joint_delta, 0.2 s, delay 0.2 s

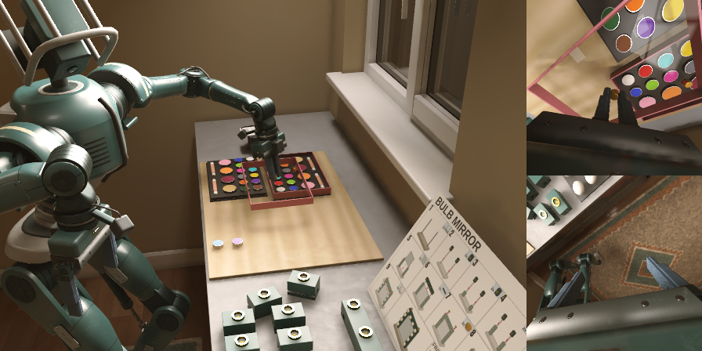R joints 26 100 -5 111 -74 105 -159, 322 -451 319, 0 0 -100, 0 -100 0, 110. L joints 56 71 -64 104 -103 75 5, 453 362 98, 17 -8 -98, 44 90 0, 14. Torso joints 371. Base. Camera 754 -1053 878, -20 86 -48, 98 21 -3

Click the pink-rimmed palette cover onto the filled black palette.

R502500498500500500500500 L426697492609564390441494 B500500500
